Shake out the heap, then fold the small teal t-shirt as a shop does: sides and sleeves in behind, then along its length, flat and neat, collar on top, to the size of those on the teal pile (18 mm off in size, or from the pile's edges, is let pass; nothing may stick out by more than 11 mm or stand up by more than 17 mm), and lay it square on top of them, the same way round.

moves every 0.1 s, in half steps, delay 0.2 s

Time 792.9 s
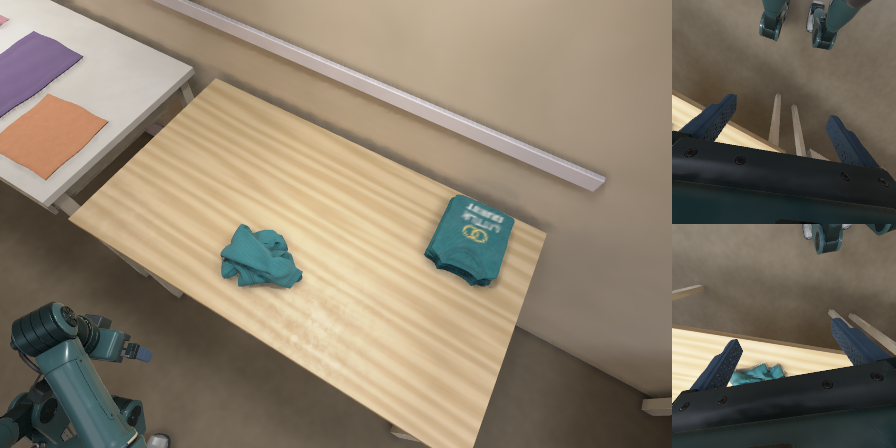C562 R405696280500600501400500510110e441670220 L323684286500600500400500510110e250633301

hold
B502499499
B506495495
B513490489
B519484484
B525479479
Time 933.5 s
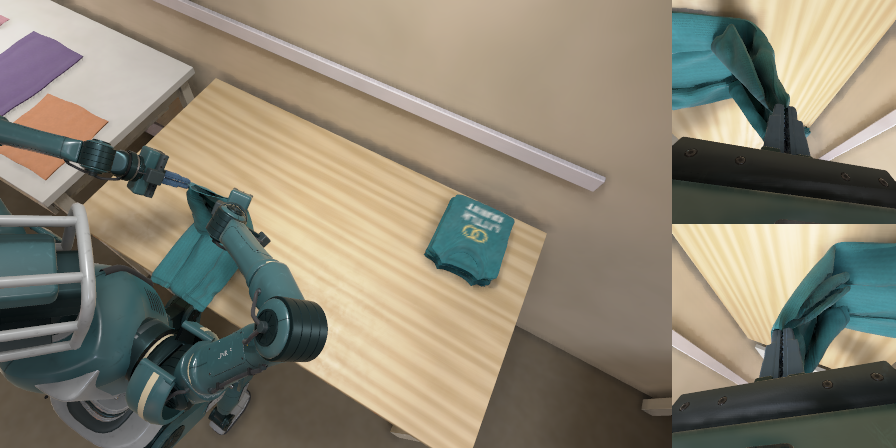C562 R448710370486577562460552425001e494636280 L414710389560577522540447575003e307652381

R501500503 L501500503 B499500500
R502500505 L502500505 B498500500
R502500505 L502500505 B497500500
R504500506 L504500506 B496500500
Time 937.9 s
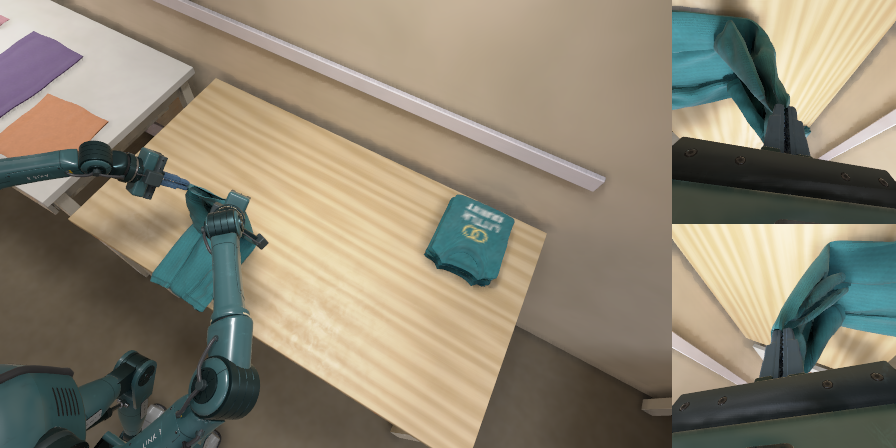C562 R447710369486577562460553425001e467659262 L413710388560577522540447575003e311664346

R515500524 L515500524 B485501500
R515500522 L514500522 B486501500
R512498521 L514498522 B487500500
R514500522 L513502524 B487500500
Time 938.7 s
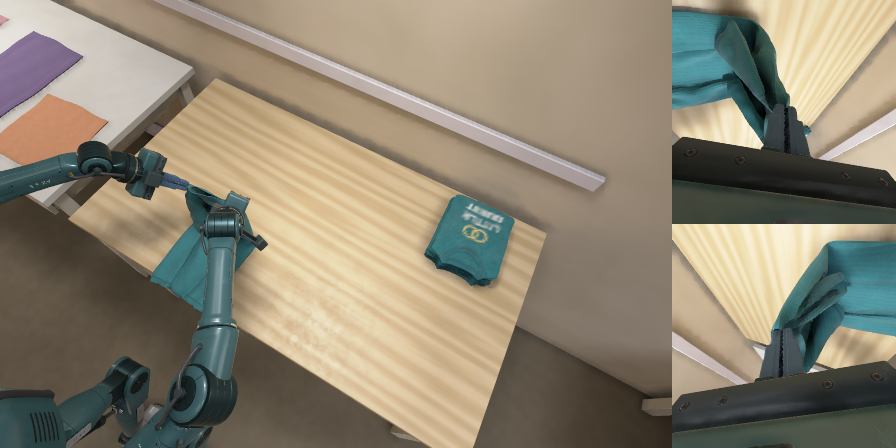C562 R447710369486577562460553425001e459664260 L412710388560577522540447575003e315668338

R508500513 L510498514 B491500500
R508500513 L507500515 B491500500
R508500513 L508500513 B492501500
R507500511 L509500512 B493501500
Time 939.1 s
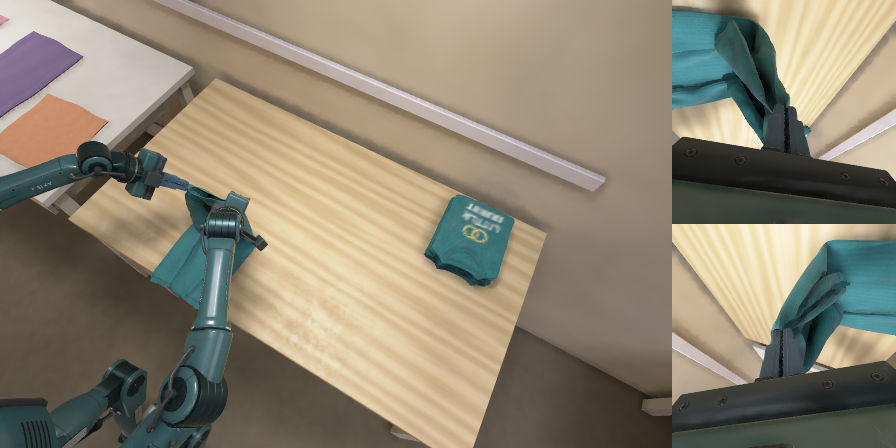C562 R447710369486577562459552425001e453667260 L412710388560577522540447575003e318670333

R507502511 L507500511 B494500500
R505500510 L506502508 B494500500
R506498508 L504498508 B495500500
L504500508 B496500500
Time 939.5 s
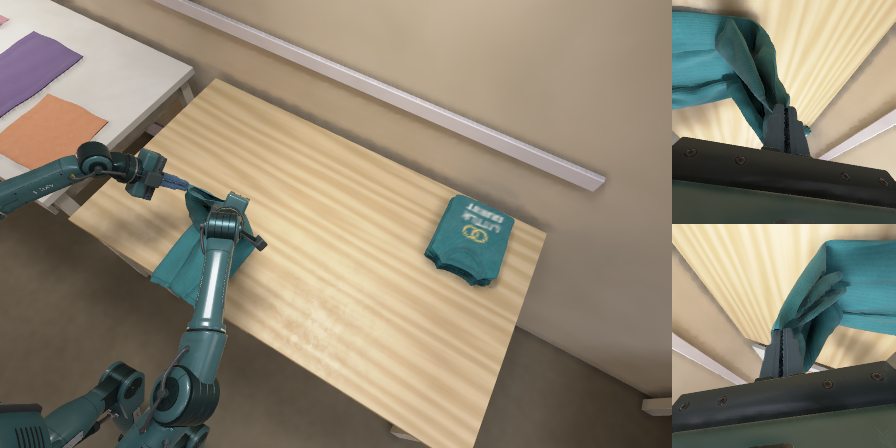C562 R447710369486577562459552425001e450669260 L412710387560577522540447575003e319672330

R502500505 L504500506
B498500500
R501500503 L501500503
hold
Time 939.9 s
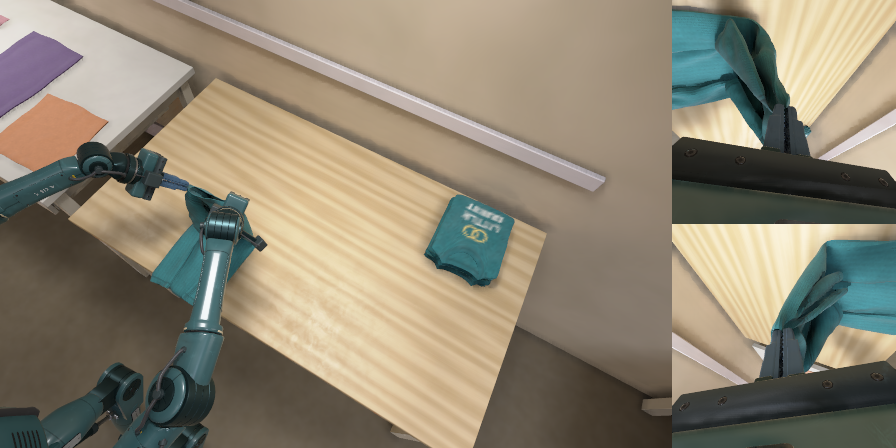C562 R447710369486577562459553425001e449670260 L413710388560577522540447575003e321672329

hold
hold
R500500500
hold
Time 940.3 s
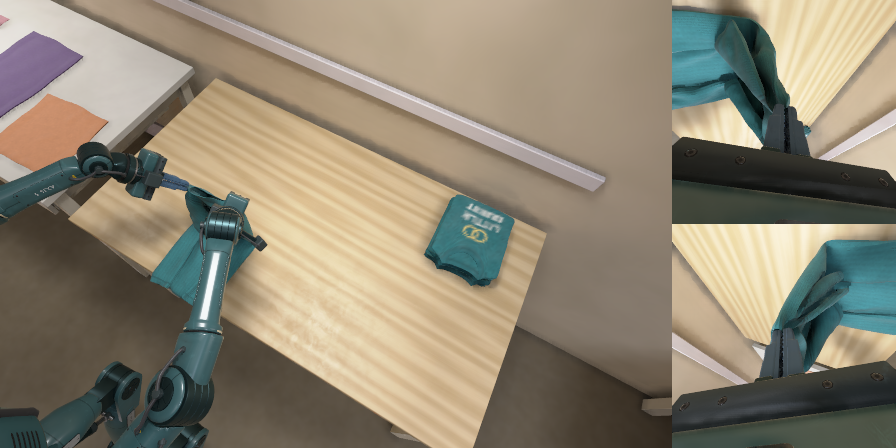C562 R447710369486577562459553425001e448670260 L413710388560577522540447575003e321673329

hold
L500500500
hold
hold
hold
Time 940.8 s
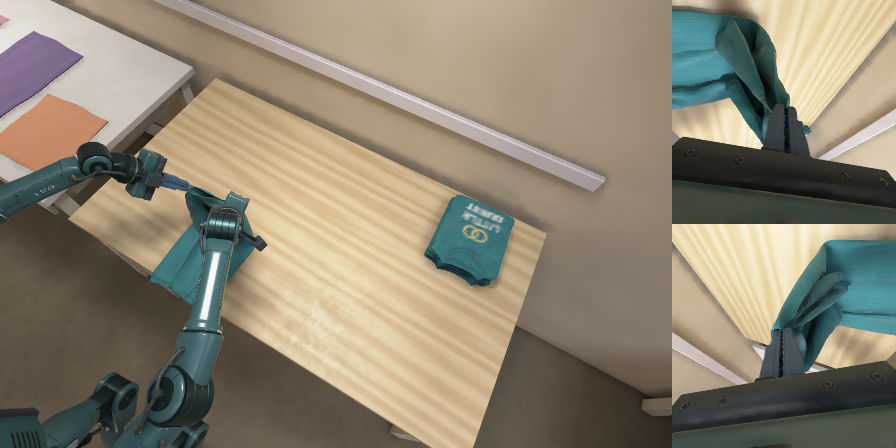C562 R447710369486577562459553425001e448670260 L413710387560577522540447575003e321673329

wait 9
Le499514504
Le497526508
Le499532508
Le500532506
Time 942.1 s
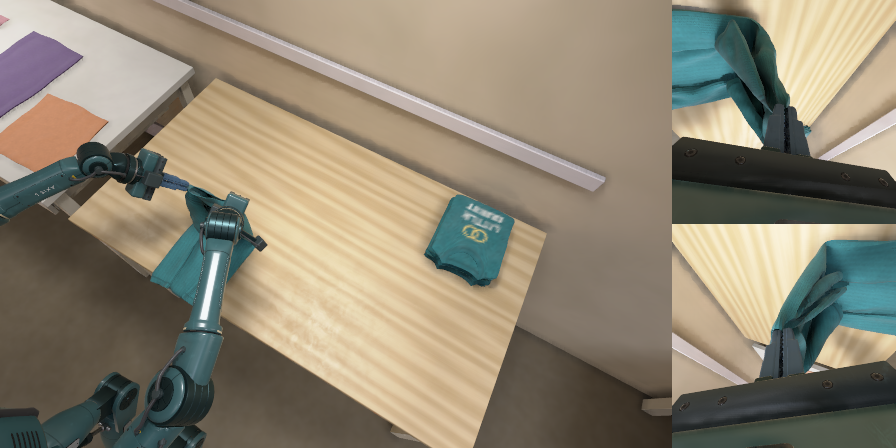C562 R447710369486577562459553425001e448670260 L413710387560577522540447575003e320675329

Le502534505
Le503534503
Le508534503
L502498501e511534500
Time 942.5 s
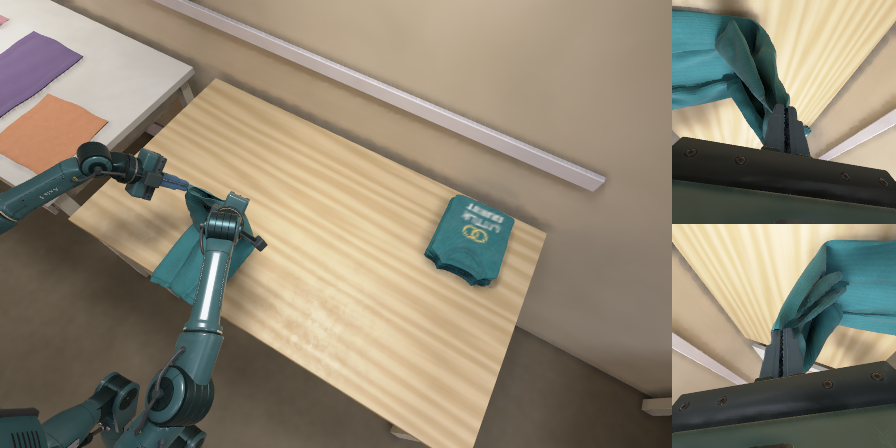C562 R447710369486577562459553425001e448670260 L412710387560577522540447575003e321682331

Le511534498
Le510530497
Le514532496
Le517534495
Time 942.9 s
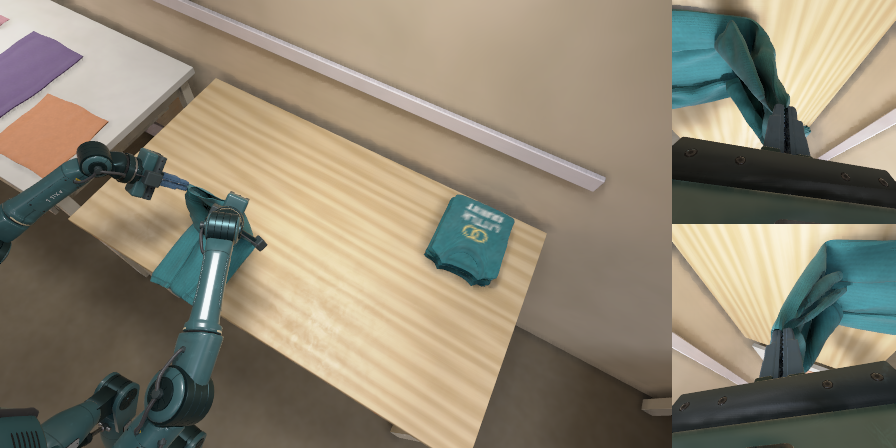C562 R447710369486577562459553425001e448670260 L412710388560577522540447575003e323689330

Re501502498 Le519532494
Le527532490
L500502500e526532488
Le524526487
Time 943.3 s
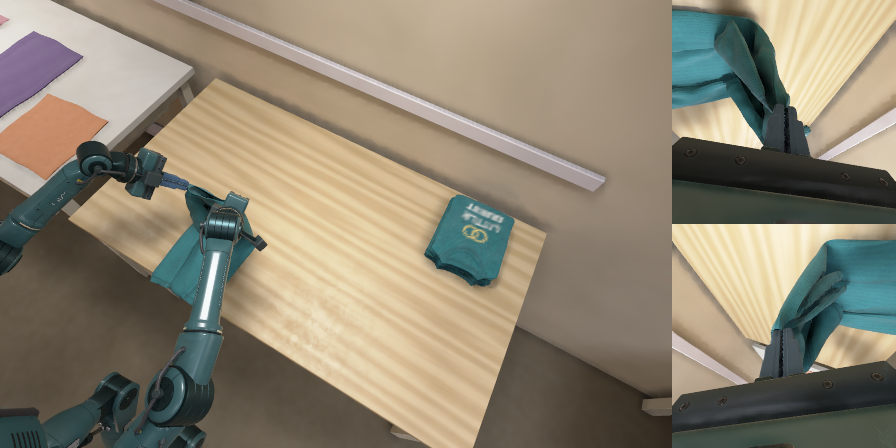C562 R447710369486577562459553425001e448670260 L413710387560577522540447575003e327695329

Le524522487
L500498500e526518486
Le524516485
Re504512499 L500500500
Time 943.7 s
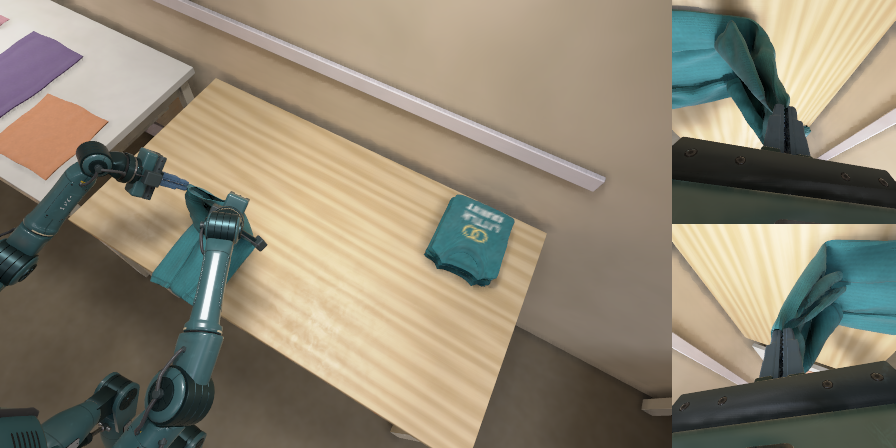C562 R447710369486577562459553425001e448670260 L412710387560577522540447575003e333700326

R500502500e508524501
Re510530501
Re509534503
R501502498e509534505
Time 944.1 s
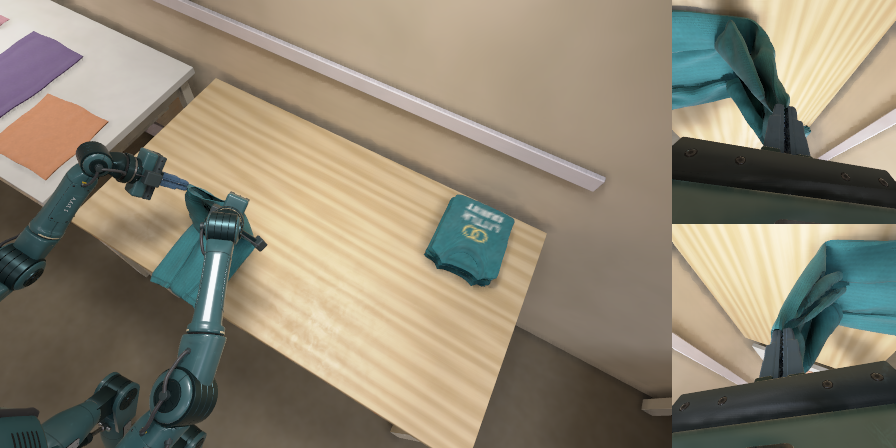C562 R447710369486577562460553425001e449674260 L412710387560577522540447575003e334701325

Re506532502
Re502532505
R500502500e499532508
Re494532511
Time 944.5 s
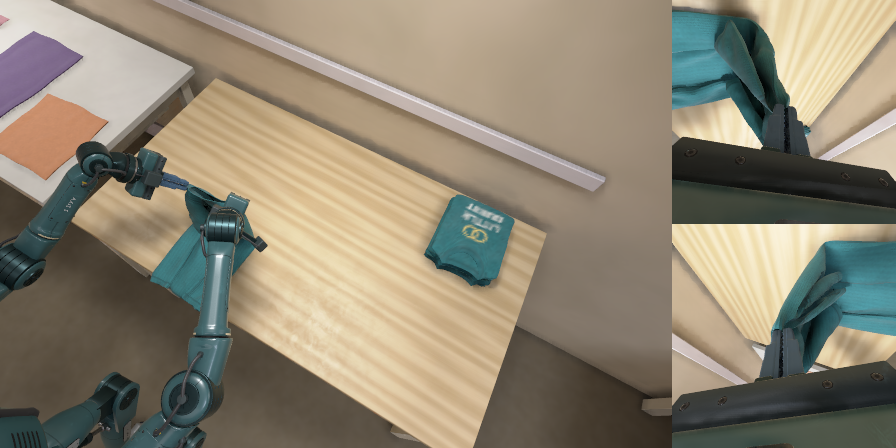C562 R447710369486577562460553425001e451679260 L412710387560577522540447575003e334701325

R500502500498500499500e492532512
R498500499e488540517
Re488540511
R500502500e488532511 Le498504499
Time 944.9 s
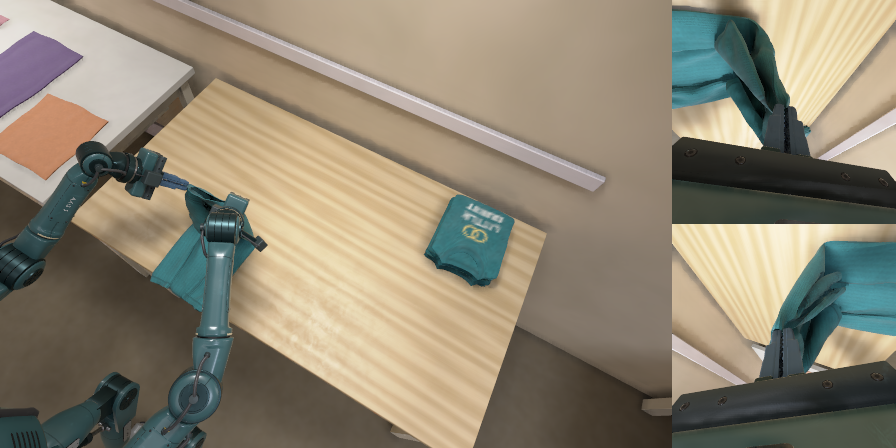C562 R447710369486577562460553425001e449688263 L413710387560577522540447575003e334701325

R498500499499500502500e485528512 Le500498500
Re480526514
R497502501e479528512
R497504501e478526515
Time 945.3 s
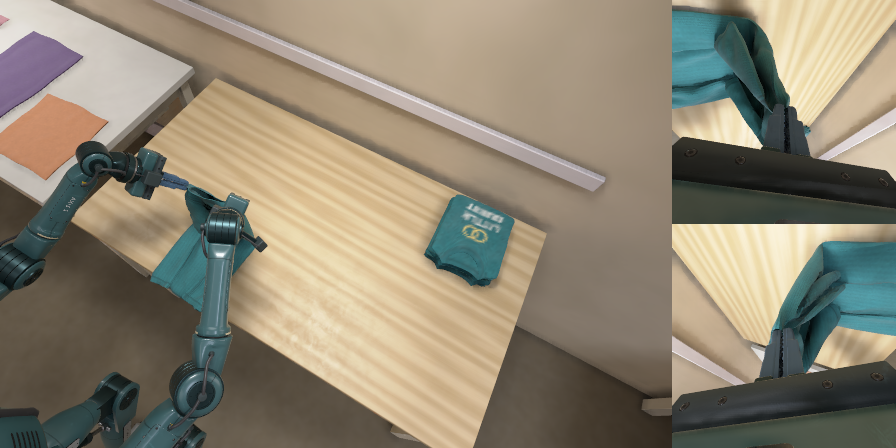C562 R447710368486577562459552425001e446694265 L412710387560577522540447575003e334701325

Re476524515
R497502497e478524514 L499500497503500499500
R491508484508498496500e500554494 L490506481506500496500
R483514469513498494500 L477512464511500493500e469582498
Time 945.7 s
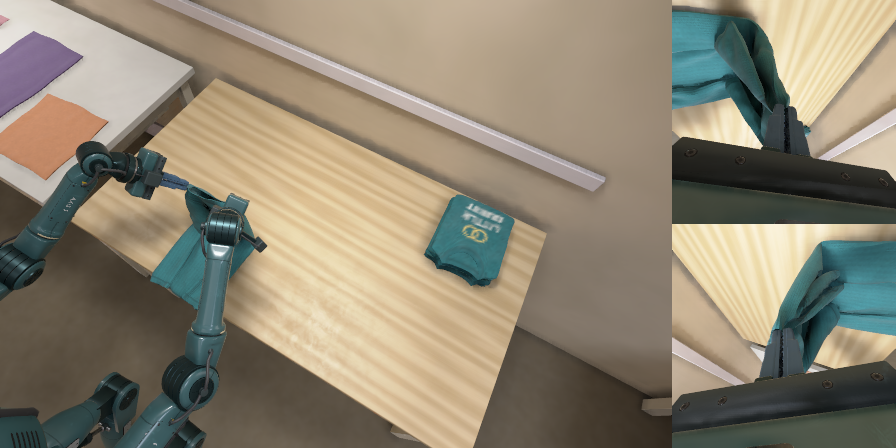C562 R447710368486577562459553425001e441700268 L412710387560577523540447575003e334702325

R481514457515498495500 L472514454513502492500
R477514456515498495500 L471514451513502492500
R479516458515498495500 L472516454512502491500
R478518460513498494500 L472516454512502491500
